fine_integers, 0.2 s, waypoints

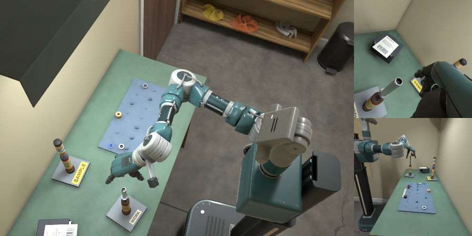R 497 89 255, -1 3 -100, 94 34 0, 71, tips 15 -12 123, 17 105 124, 5 44 78, -10 40 66, -21 39 59. Camera 335 460 1332, 3 -52 -85, -97 -22 10
49671,8877,25485,-17911,-25517,-268,7102,1460,-1150,12321,1705,10492,12417,520,4413,7830,-982,4018,6592,-2147,3919,5925

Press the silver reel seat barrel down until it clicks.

49674,8871,25480,-17908,-25517,-265,7188,1450,-1251,12307,1521,10521,12408,611,4361,7466,-984,3971,6568,-2105,3931,5931
